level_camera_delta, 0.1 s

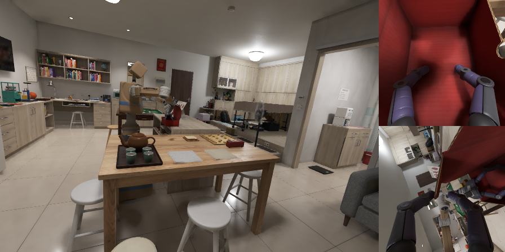R -160 132 1885, 10 21 97, -39 91 -16, 25, tips 0 -22 146, 0 20 146. L -217 368 1948, 24 76 -61, -93 0 -36, 52, tips 0 35 146, 0 -34 146. Base. Camera 386, 2 19 98, 100 -9 0

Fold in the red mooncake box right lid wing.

R499496484500500500504t500499500i500503500 L499511501502500501510t500501501i500491501 B500500500
